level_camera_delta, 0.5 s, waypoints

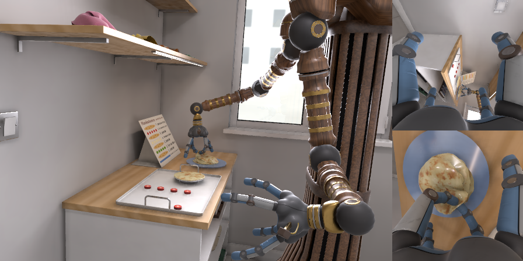R 44 454 1961, 11 99 -10, -74 15 65, 0, tips 0 -11 166, 127 0 172, 0 8 166, -127 0 172. L 152 368 844, -83 25 49, -51 -68 -53, 195, tips 0 110 179, 110 0 179, 0 -110 179, -110 0 179. Base. Camera 512, 1 16 99, 100 -5 0

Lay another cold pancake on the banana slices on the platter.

R498507501500500500500t500506496i500500500m500491495r500500500 L500500500m500500500 B500500500
